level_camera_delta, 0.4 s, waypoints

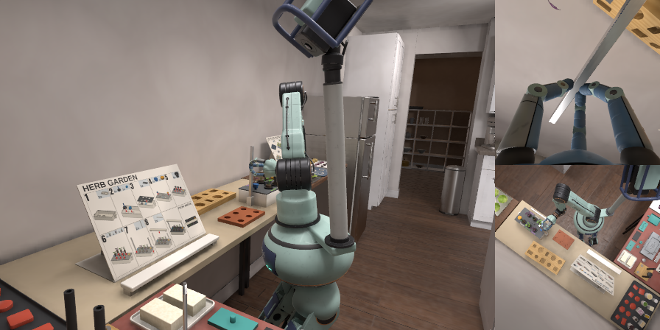R 33 307 1540, -80 2 59, -59 1 -80, 8, tips 0 -15 146, 5 9 143, -5 9 143. Base. Camera 517, 1 19 98, 100 -3 0

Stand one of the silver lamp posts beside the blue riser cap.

R500506500500500500510t500528482i478482479m522482480 B500500500
